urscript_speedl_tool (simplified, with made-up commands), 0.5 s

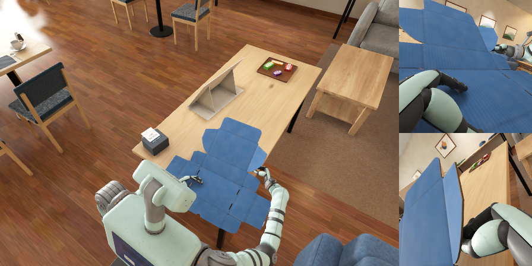R 273 1103 705, -87 13 48, 49 16 85, 0, tips 11 37 103, 19 42 105, 3 42 105. L -25 1177 624, 73 47 -49, -60 11 -79, 78, tips 12 6 104, 18 -82 106, 9 -87 104. Base. Camera 1195, 0 76 65, 100 1 0

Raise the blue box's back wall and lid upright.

right: speedl(in_tool([-0.007, -0.007, 0.002, 0.02, 0.00, -0.03]), a=5)
right: rq_move(255)
right: set_thumb([0.005, 0.041, -0.024])
right: set_index([-0.006, -0.029, -0.016])
right: set_middle([0.002, -0.014, -0.008])
left: speedl(in_tool([0.000, -0.003, 0.000, -0.10, 0.02, -0.19]), a=5)
left: rq_move(15)
left: set_thumb([0.000, 0.000, 0.000])
left: set_index([0.000, 0.000, 0.000])
left: set_middle([-0.008, 0.004, 0.001])
set_base([0.000, 0.000, 0.000])
